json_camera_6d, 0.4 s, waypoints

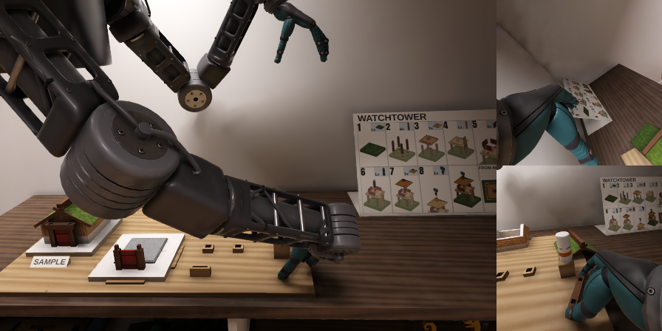R 90 205 793, -46 72 52, 50 -27 82, 43, tips 15 8 125, 15 88 126, 6 43 68, -10 40 61. L 135 -278 981, 4 96 29, -100 2 6, 96, tips 15 12 123, 21 -106 124, 4 -106 125, -13 -107 122. Base. Camera 456, -4 -96 -29
{"right": {"position": [0.090, 0.205, 0.793], "rotation": [-0.731, -0.639, 0.239, 0.504, -0.270, 0.820], "gripper": 0.043, "thumb": [0.015, 0.008, 0.125], "index": [0.015, 0.088, 0.126], "middle": [0.006, 0.043, 0.068], "ring": [-0.010, 0.040, 0.061]}, "left": {"position": [0.135, -0.278, 0.981], "rotation": [-0.051, 0.292, -0.955, -0.998, 0.024, 0.061], "gripper": 0.096, "thumb": [0.015, 0.012, 0.123], "index": [0.021, -0.106, 0.124], "middle": [0.004, -0.106, 0.125], "ring": [-0.013, -0.107, 0.122]}, "base": [0.000, 0.000, 0.000]}

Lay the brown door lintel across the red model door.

{"right": {"position": [0.059, 0.195, 0.770], "rotation": [-0.691, -0.659, 0.297, 0.579, -0.259, 0.773], "gripper": 0.029, "thumb": [0.016, 0.019, 0.124], "index": [0.016, 0.076, 0.125], "middle": [0.006, 0.043, 0.065], "ring": [-0.010, 0.041, 0.057]}, "left": {"position": [0.135, -0.278, 0.981], "rotation": [-0.051, 0.292, -0.955, -0.998, 0.024, 0.061], "gripper": 0.096, "thumb": [0.015, 0.012, 0.123], "index": [0.021, -0.106, 0.124], "middle": [0.004, -0.106, 0.125], "ring": [-0.013, -0.107, 0.122]}, "base": [0.000, 0.000, 0.000]}
